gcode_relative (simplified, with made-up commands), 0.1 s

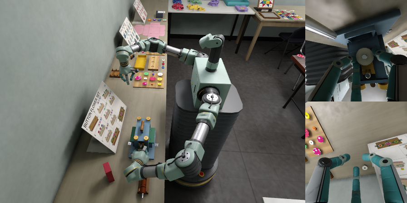R 564 -119 234, -5 -8 -100, 74 67 -9, 35, tips 0 -26 146, 23 13 146, -22 13 147. L 399 355 83, -14 -85 -51, 96 0 -26, 23, tips 0 51 146, 4 -1 146, -4 -2 146. Base. Camera 315 922 1056, 5 -71 -70, -100 -7 0

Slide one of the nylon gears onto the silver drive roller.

T2 G91 G1 X0.0 Y0.0 Z0.0 A0.0 B0.0 C0.0 S38.4
T2 M100 (thumb) 0.0 1.1 -0.1
T2 M100 (index) 1.1 -0.2 0.0
